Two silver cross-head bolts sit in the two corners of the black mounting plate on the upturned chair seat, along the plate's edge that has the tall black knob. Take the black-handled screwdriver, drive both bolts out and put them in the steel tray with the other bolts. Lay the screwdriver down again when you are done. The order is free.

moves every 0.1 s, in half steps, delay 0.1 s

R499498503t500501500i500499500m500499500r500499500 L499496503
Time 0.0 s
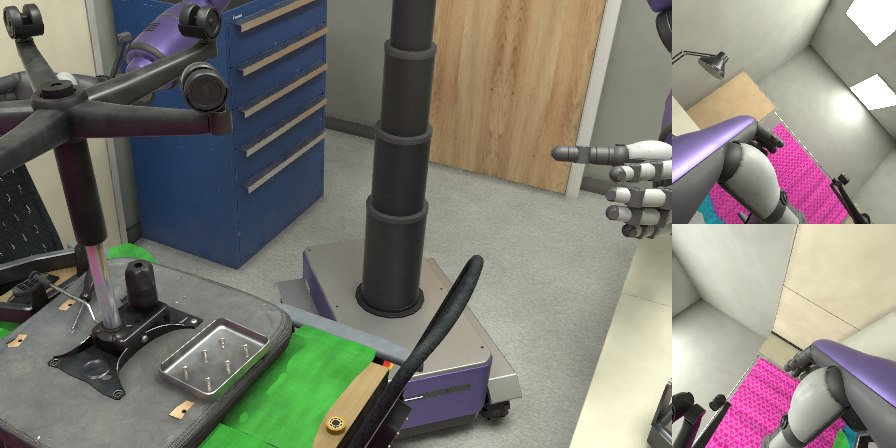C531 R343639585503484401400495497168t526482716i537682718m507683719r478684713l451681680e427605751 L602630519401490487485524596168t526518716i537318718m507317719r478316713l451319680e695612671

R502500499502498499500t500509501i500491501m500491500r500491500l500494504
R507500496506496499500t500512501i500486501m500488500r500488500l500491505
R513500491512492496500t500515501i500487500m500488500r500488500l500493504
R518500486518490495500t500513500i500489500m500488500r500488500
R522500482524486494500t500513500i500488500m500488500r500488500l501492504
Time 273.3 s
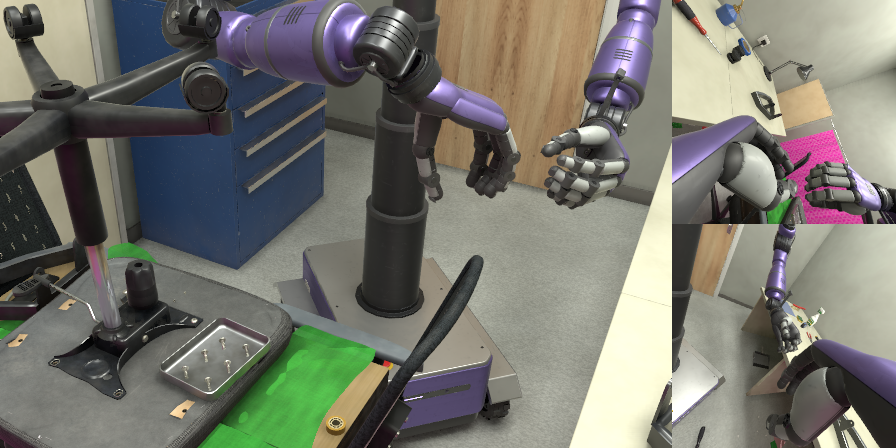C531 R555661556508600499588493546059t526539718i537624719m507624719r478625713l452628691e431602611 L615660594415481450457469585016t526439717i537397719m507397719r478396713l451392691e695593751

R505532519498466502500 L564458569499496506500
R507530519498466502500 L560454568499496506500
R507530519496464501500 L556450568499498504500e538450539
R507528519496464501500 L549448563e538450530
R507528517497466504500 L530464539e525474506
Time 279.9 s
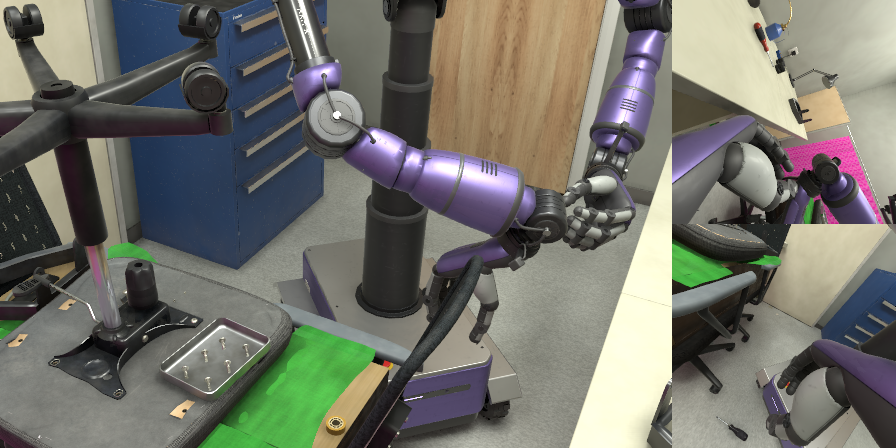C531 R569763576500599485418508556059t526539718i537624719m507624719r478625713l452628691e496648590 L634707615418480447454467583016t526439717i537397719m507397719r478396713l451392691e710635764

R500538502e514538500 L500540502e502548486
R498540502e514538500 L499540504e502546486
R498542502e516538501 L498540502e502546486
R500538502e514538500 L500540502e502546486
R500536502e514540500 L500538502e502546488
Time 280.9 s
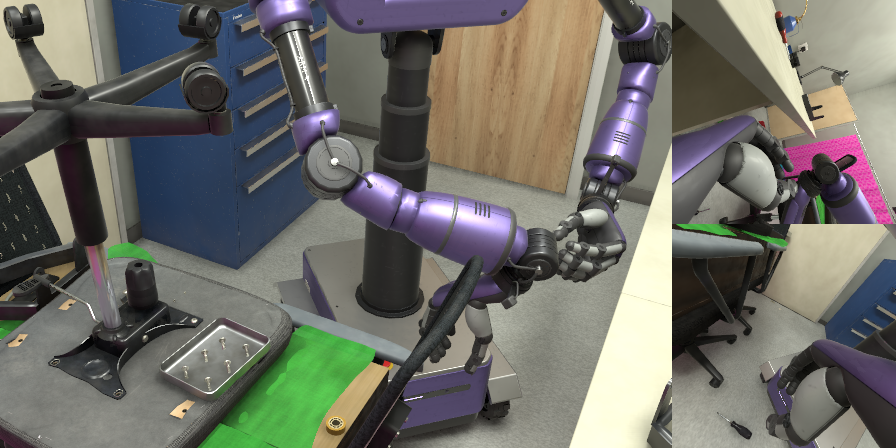C531 R569786576500599485418508556059t526539718i537624719m507624719r478625713l452628691e495671589 L634729615418480447454467583016t526439717i537397719m507397719r478396713l451392691e711657763

R498540502e514540500 L500540502e502546488
R500538502e512540500 L500540502e502546486
R500538500e512540498 L498538500e502546486
R500534500e511540498 L498534500e504544488
R498528500e509540495 L500528500e506540491
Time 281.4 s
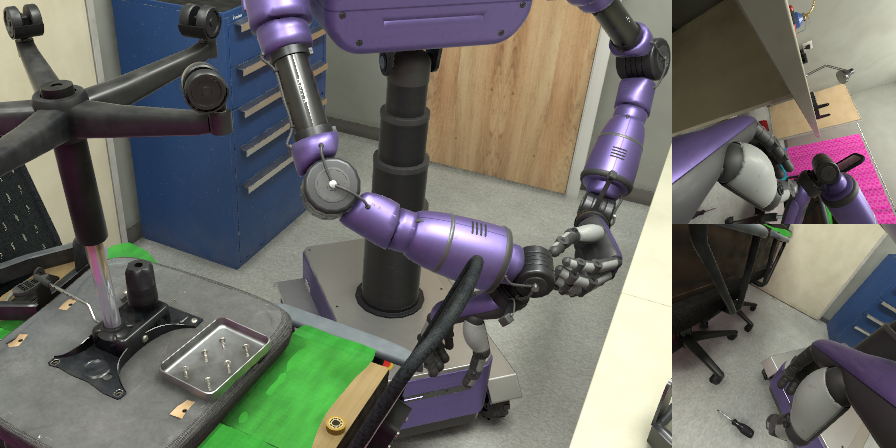C531 R569797576500599485418508556059t526539718i537624719m507624719r478625713l452628691e495683589 L634740615418480447454467583016t526439717i537397719m507397719r478396713l451392691e712667763

R500522502e509534495 L500522502e506534491
R500518502e510520500 L500516502e504524488
R500510500e514508502 L500510502e502516488
hold
hold
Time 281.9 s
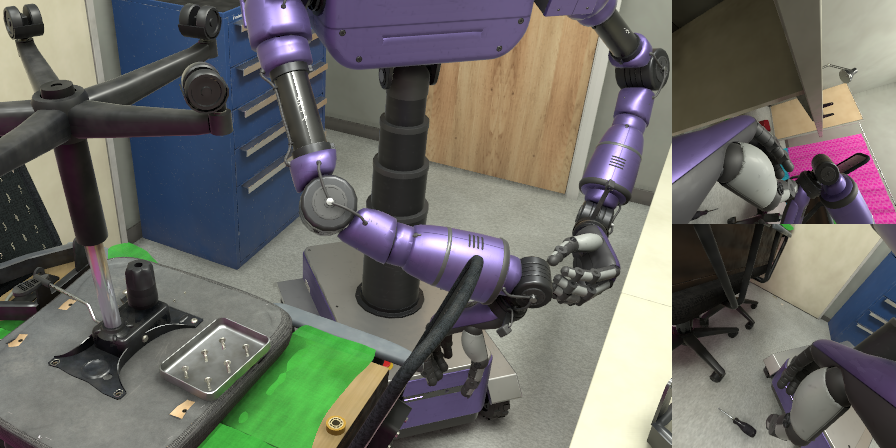C531 R570801575500599485418509556059t526539718i537624719m507624719r478625713l452628691e494689588 L634745615418480447455467583016t526439717i537397719m507397719r478396713l451392691e713672762

hold
hold
R500502502 L498502502
R500508502e512506502 L498508502e500514488
R497516504e512516502 L500516502e502522486
R497526504e510528502 L500526502e504530486
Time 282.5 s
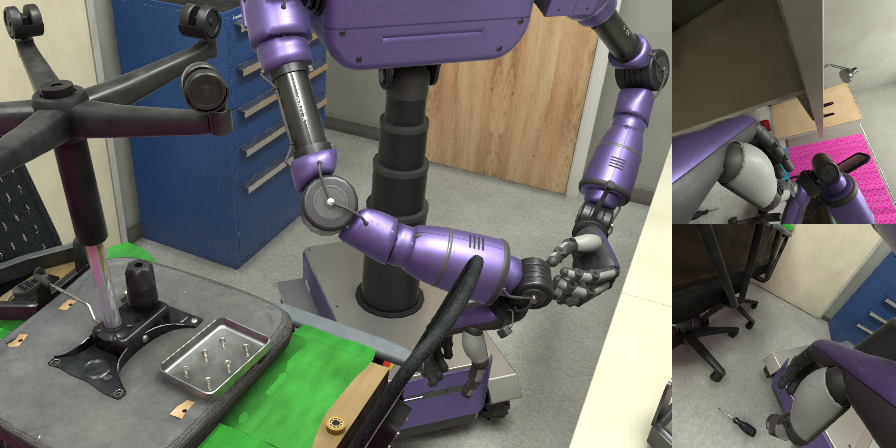C531 R570803576500599485418508556059t526539718i537624719m507624719r478625713l452628691e494691588 L634747615418481447454467582016t526439717i537397719m507397719r478396713l451392691e713673762

R498532502e510534500 L500532502e502538486
R497540504e512540500 L500540502e502544486
R500546502e514542500 L500546502e500548486
R500552502e516544503 L500552502e499552484
R500546502e514542500 L500546502e498550486
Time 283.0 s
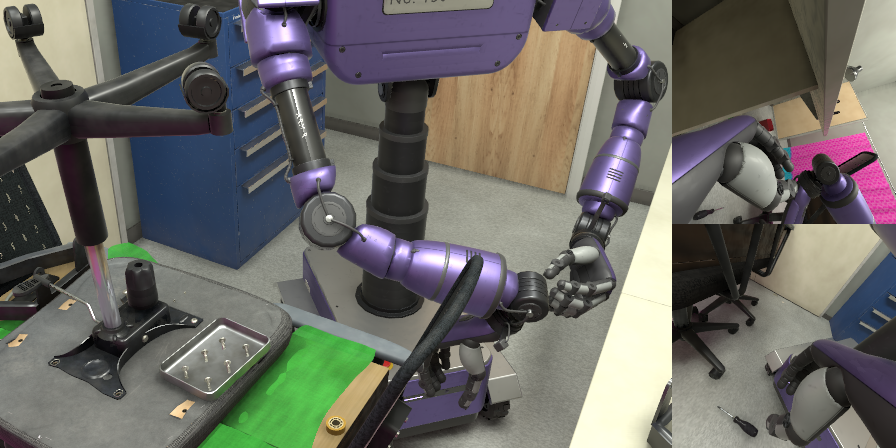C531 R569814576500599485418508556059t526539718i537624719m507624719r478625713l452628691e494703588 L634758616418481447454467583016t526439717i537397719m507397719r478396713l451392691e714684761

R500540502e511542498 L500540502e502544488
R500536502e509542495 L498538502502500500500e504542490
R498540502e509544497 L498542502e502544490
R500542502e511542498 L500542502e500546490
R500540502e511542498 L500538502e502544490
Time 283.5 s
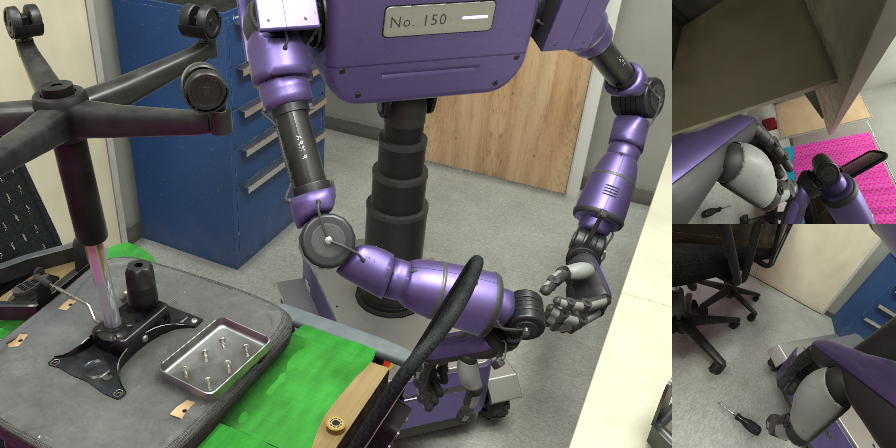C531 R569826576500599485418508556059t526539718i537624719m507624719r478625713l452628691e494715587 L634770616418480447455466582016t526439717i537397719m507397719r478396713l451392691e714695760

R500540502500500500500e511542498 L500540502e502544488
R498540502e509542497 L500538502e502544488
R498538502e509542495 L500538502e502544490
R500536502e507544495 L500538502e502544490
R500540502e509544497 L500542502e502546490
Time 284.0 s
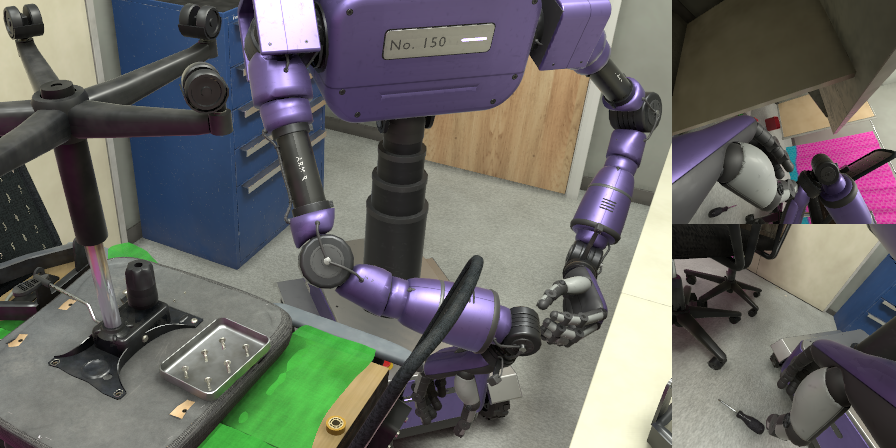C531 R569837577500599486418508556059t526539718i537624719m507624719r478625713l452628691e493727586 L634780616418480447455466582016t526439717i537397719m507397719r478396713l451392691e715705759

R500542502e511544498 L500542502e502546490
R500538502e509544495 L500538502e502544490
R500538502e509544495 L500540500e502544490
R498540502e509544495 L500540500e502544490
R498542500e509544495 L500540502e502544490
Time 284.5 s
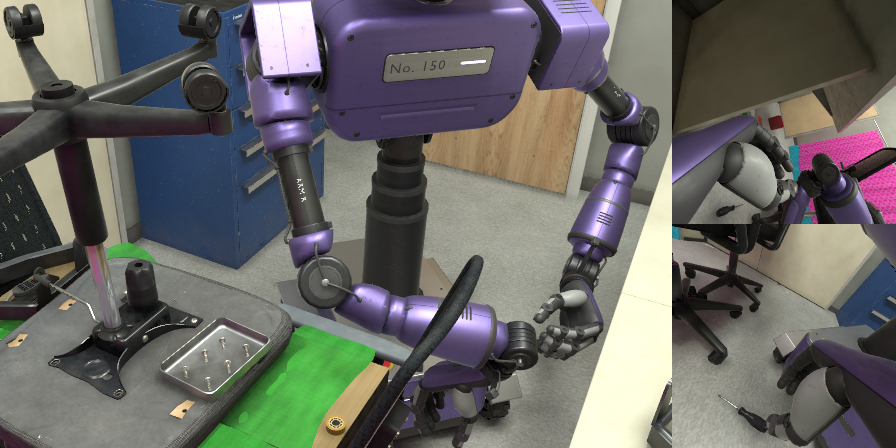C531 R569848577500599486418508556059t526539718i537624719m507624719r478625713l452628691e493740584 L634792616418481447455466582016t526439717i537397719m507397719r478396713l451392691e715716758

R500538500500500500500e507544495 L500536502e501542492
R500538500e507546495 L500538502e501544492
R500542502e507548495 L500542502e502546490
R498544502e507548495 L498544502e502548488
R498542500e507546495 L500542500e500548488
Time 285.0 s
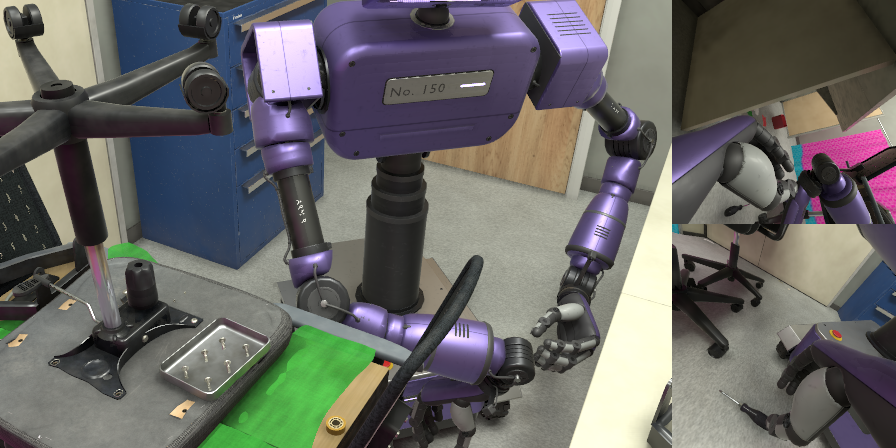C531 R569859577500599486418508557059t526539718i537624719m507624719r478625713l452628691e492752583 L634803616418481447455466582016t526439717i537397719m507397719r478396713l451392691e716726757

R500538498e507544495 L500538500e502544490
R500538500e507544495 L500538500e502542490
R500536500e505544493 L500538500e502542490
R500536498e505544493 L500536500e502542490
R500532498e504544490 L500532500e504540490
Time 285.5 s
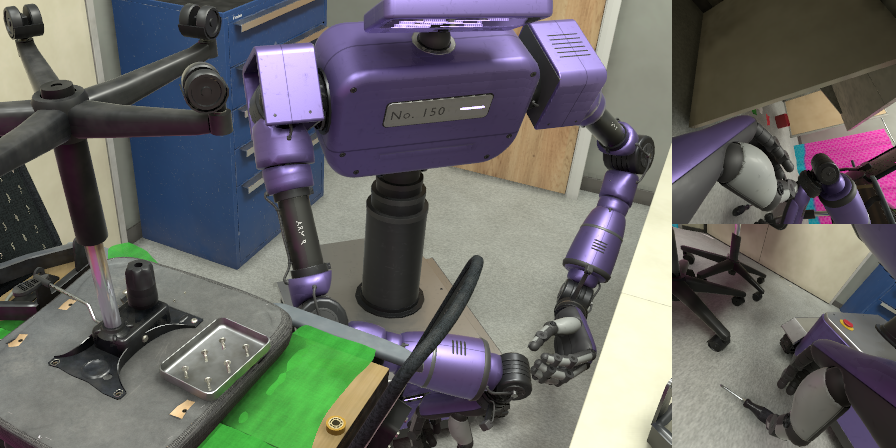C531 R569870577500599486418508556059t526539718i537624719m507624719r478625713l452628691e492765580 L634814616418480447455466582016t526439717i537397719m507397719r478396713l451392691e717737756

R500526500e502544490 L500526498e505536493
R502516498e503530492 L500518498e503528492
R503508496498500500500e507512495 L500508498498500500500e501518492
R503500496
hold
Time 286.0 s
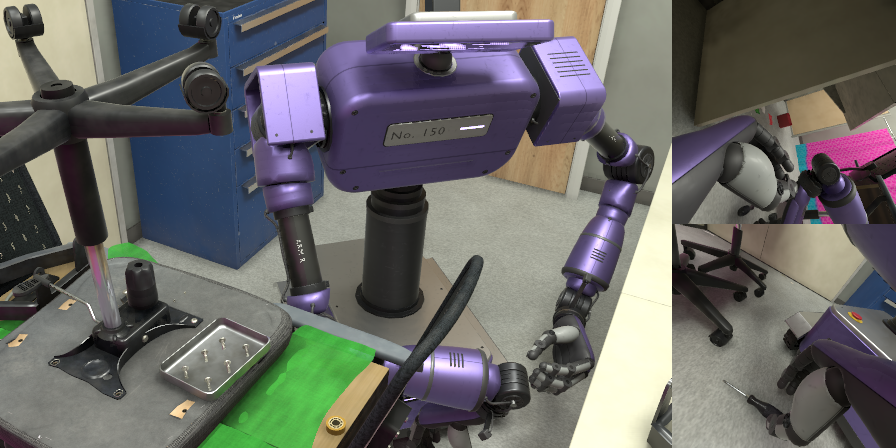C531 R570875575500599485418509556059t526539718i537624719m507624719r478625713l452628691e491771578 L634819615418480447455467583016t526439717i537397719m507397719r478396713l451392691e718742755

L500502502
L500500502
hold
R501508504502500500500t500507500i500495500m500495500r500495500l500494500e512494498
R507528507508504501500e534482487
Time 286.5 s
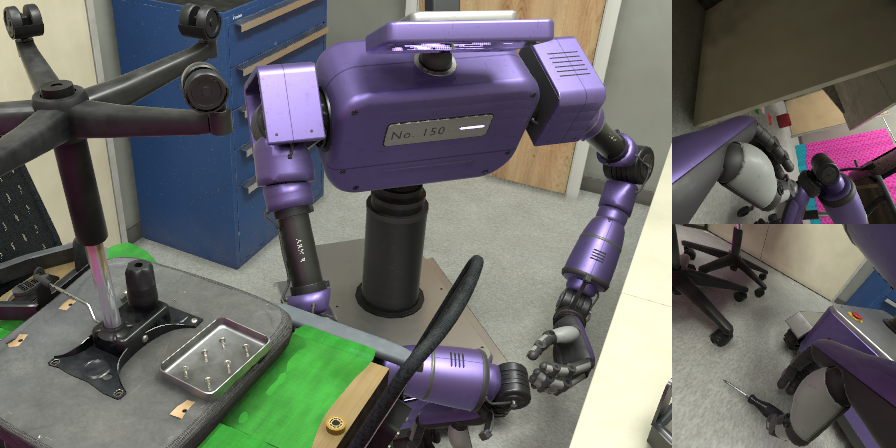C531 R570876576500599486418508556056t526540718i537623719m507623719r478624713l452627691e492771578 L634819615418480447455466583016t526439717i537397719m507397719r478396713l451392691e718742755

R511546508512506504500i500495500m500495500e551474484
R511554508t500505499m500499500r500497500e552480492
R509550509t500501500m500498500r500499500e541484497
R503544507m500499500r500499500e529488499
R500536502
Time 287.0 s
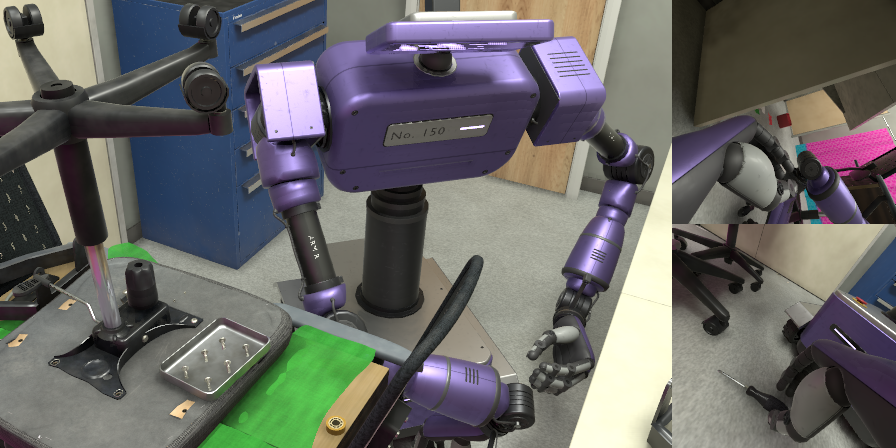C531 R572890579496599490419503559045t526547718i537618719m507618719r478619712l452622691e503766576 L634819615418480447455466583016t526439717i537397719m507397719r478396713l451392691e718742755

R498526500t500499500r500499500
R498516500
R500506500
hold
hold
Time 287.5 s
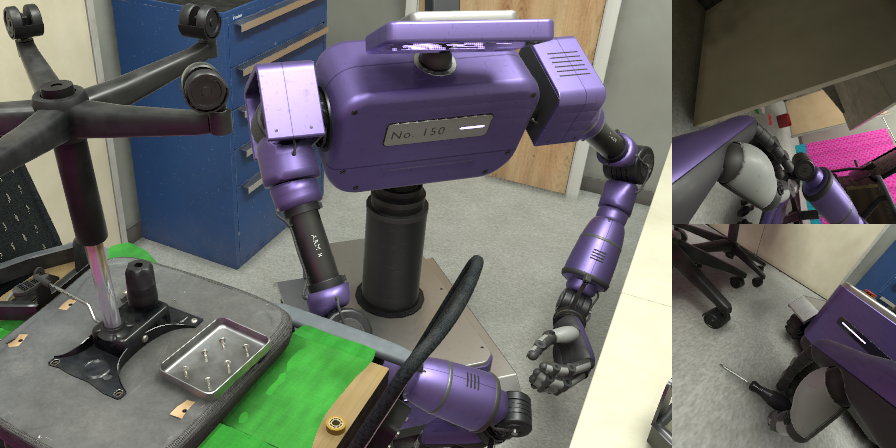C531 R572893578497600491419503559046t526546718i537618719m507618719r478618712l452622691e504766577 L634819615418480447455466583016t526439717i537397719m507397719r478396713l451392691e718742755

hold
R498502500505502495500
R497498495510504489500
R495496493512504488500
R493496493512504488500
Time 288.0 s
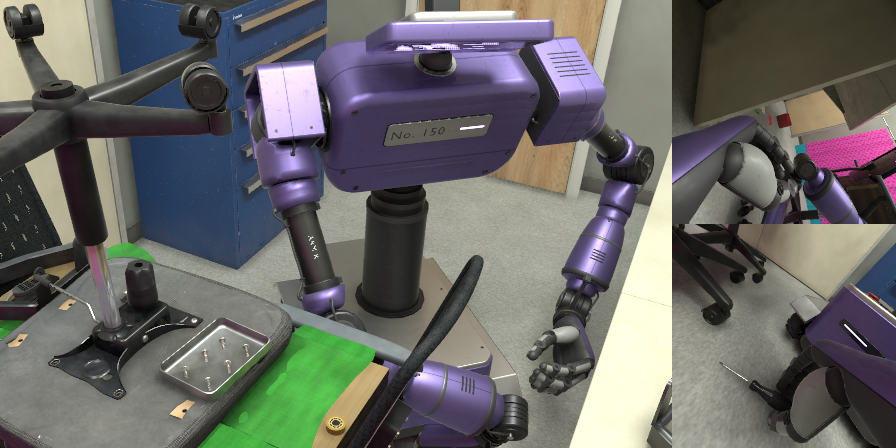C531 R571893578503600498421504561046t526546718i537618719m507618719r478618712l452622691e499766574 L634819615418480447455466583016t526439717i537397719m507397719r478396713l451392691e718742755

R494496497509502491500
R498498498
hold
hold
hold
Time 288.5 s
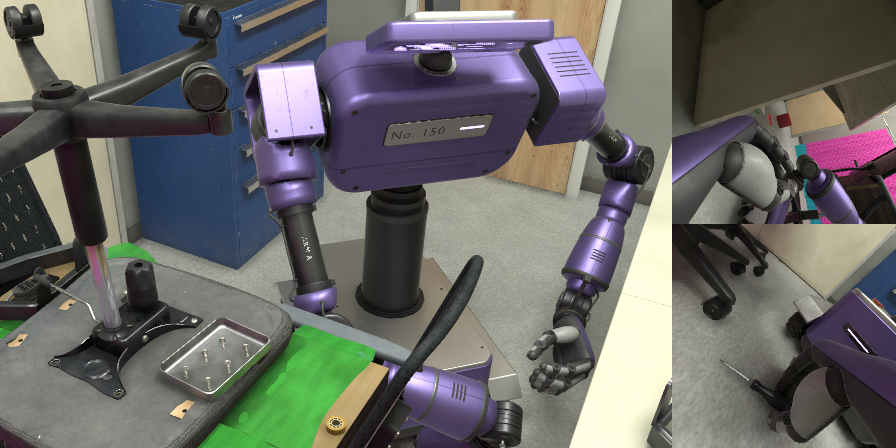C531 R571893578507600502421504561046t526546718i537618719m507618719r478618712l452622691e496766573 L634819615418480447455466583016t526439717i537397719m507397719r478396713l451392691e718742755

hold
R498498500
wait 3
R500500500
R500504500
hold
hold
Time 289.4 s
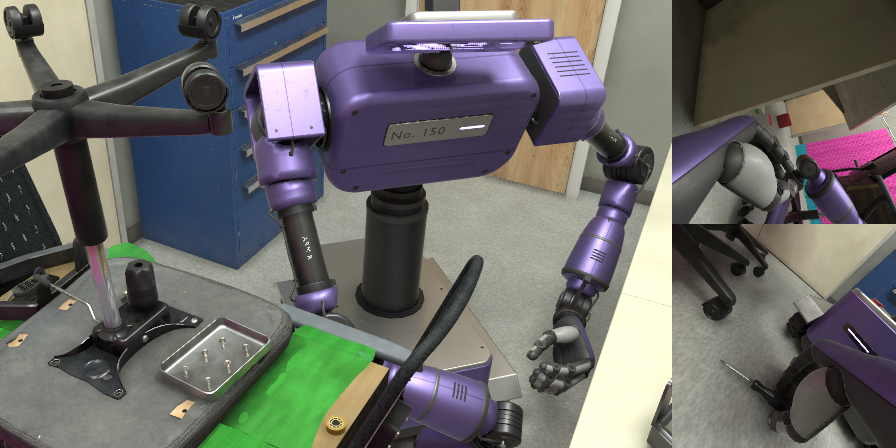C531 R571893577506600502421503561046t526546718i537617719m507618719r478618712l452622691e496766573 L634819615418480447455466583016t526439717i537397719m507397719r478396713l451392691e718742755

R500498500t500505500i500496500m500496500r500496500l500496500
R502496498m500495500l500495500
R502496498t500505500i500495500m500495500r500496500l500495500
Rt500505500i500495500m500495500r500496500l500495500
Rt500505500i500495500m500495500r500496500l500495500
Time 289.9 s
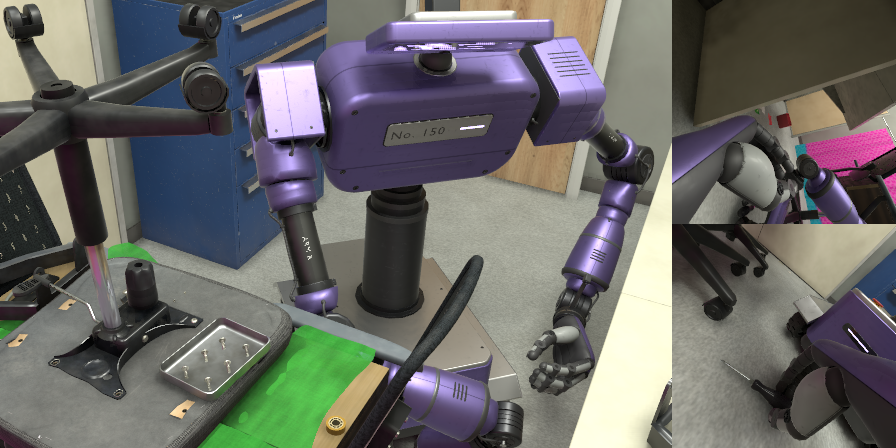C531 R572893577506600502421504561034t527552718i537612719m507612719r478613712l452617691e496766573 L634819615418480447455466583016t526439717i537397719m507397719r478396713l451392691e718742755

Rt500505500i500495500m500495500r500496500l500495500
Rt500499500i500499500m500499500r500496500l500495500
R500498500t501511497i500495499m500498499r500494500l500495500
Rt502522493i500490496m500495497
Rt503531490i499485495m500493497
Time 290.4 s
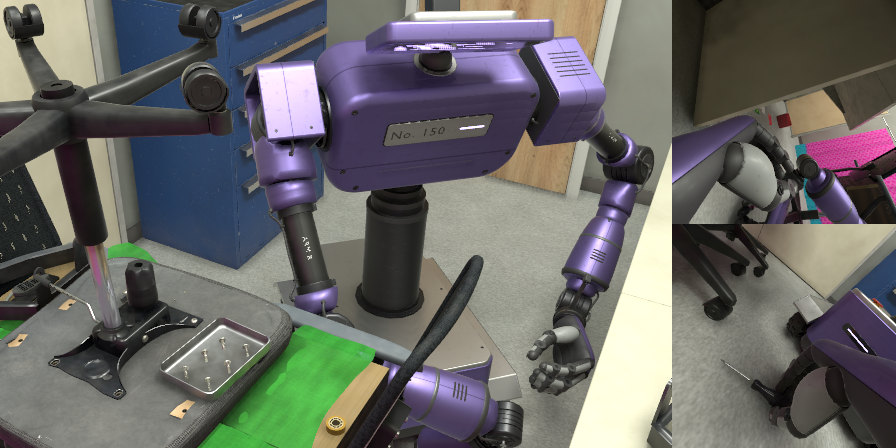C531 R572893577506600502421504561027t527556717i537609720m507609719r478605712l452609691e496766573 L634819615418480447455466583016t526439717i537397719m507397719r478396713l451392691e718742755

Rt502528491m500492497
Ri499483495m500491497
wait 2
R500492502
R500486502
R500478500
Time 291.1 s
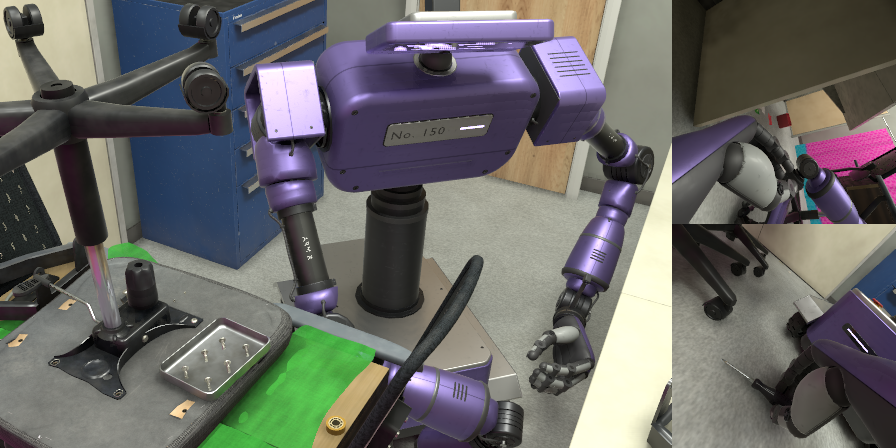C531 R572892577507600502421504561026t527558717i537610719m507610719r478605712l452608691e496766573 L634819615418480447455466583016t526439717i537397719m507397719r478396713l451392691e718742755

R498472500
R500468500
R500468500
R500480500
R500492500
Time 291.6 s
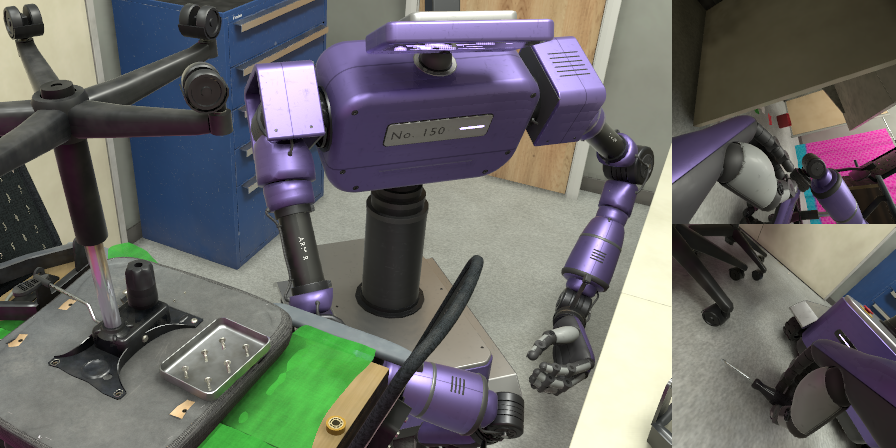C531 R572885577507600501421505561026t527558717i537610719m507610719r478605712l452608691e492765570 L634819615418480447455466583016t526439717i537397719m507397719r478396713l451392691e717742755

hold
hold
R512492504
R527486508
R546478516
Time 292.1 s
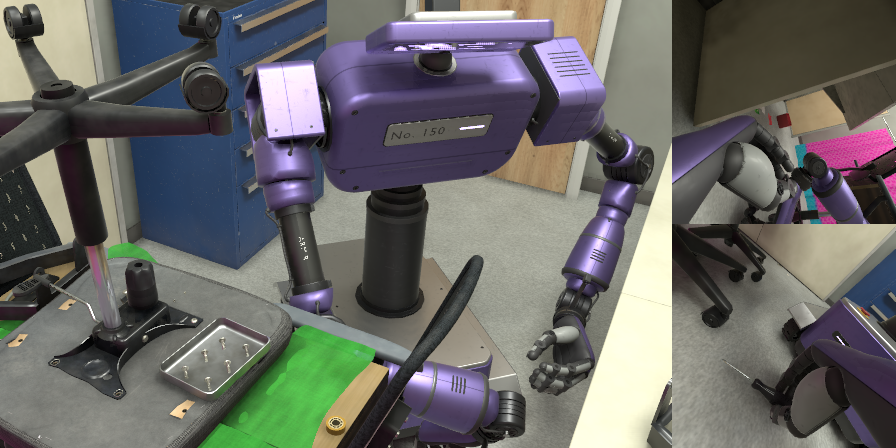C531 R573884578507600502421504561026t527558717i537610719m507610719r478605712l452608691e495765571 L634819615418480447455466583016t526439717i537397719m507397719r478396713l451392691e718742755

R557472521e568478505
R552474518e564470494
R537480512e547478495
R517490507
hold
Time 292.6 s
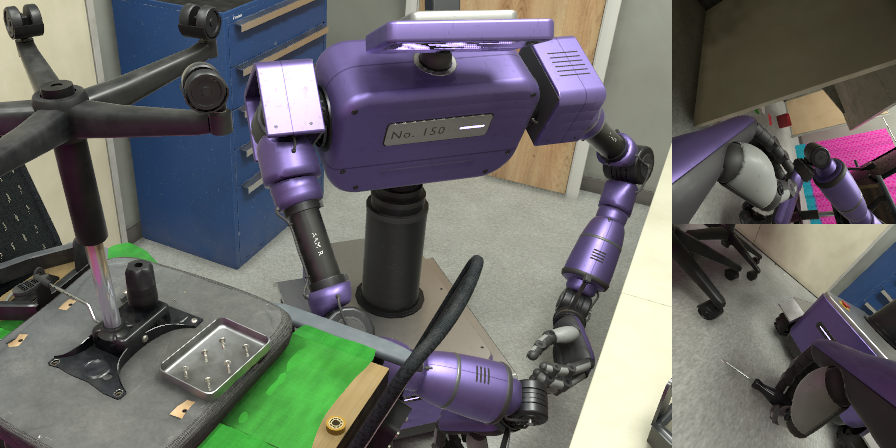C531 R585879582506600502421503561026t527558717i537610719m507610719r478605712l452608691e507760570 L634819615418480447455466583016t526439717i537397719m507397719r478396713l451392691e717742755

hold
hold
hold
R500494500 L500494500
R500484498e510492514 L500486498e499494494
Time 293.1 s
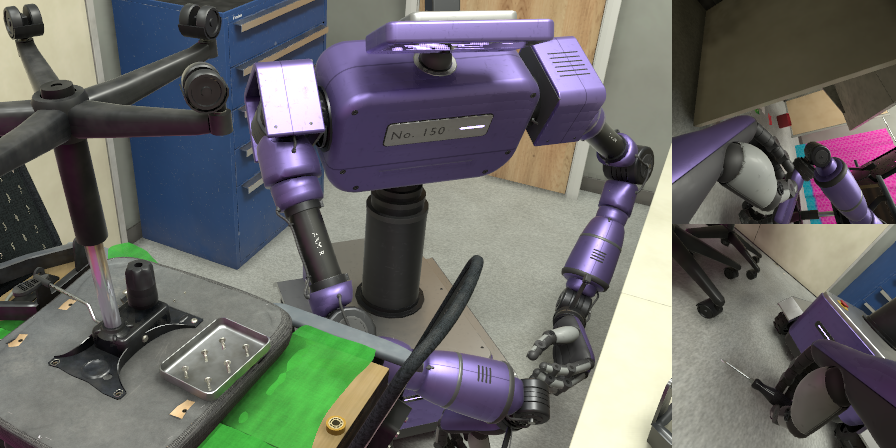C531 R585879582506600502421504561026t527558717i537610719m507610719r478605712l452608691e506760570 L634819615418480447455466583016t526439717i537397719m507397719r478396713l451392691e718742755

R501474496t501525492m501490496e511482520 L500476498e499484494
R501466496498500500500e513470520 L500466498498500498500e499476496
R500462500e513464522 L500464500e498470498
R500454502e511460522 L500454500e498464498
R500444500e509456518 L500446500e502460498
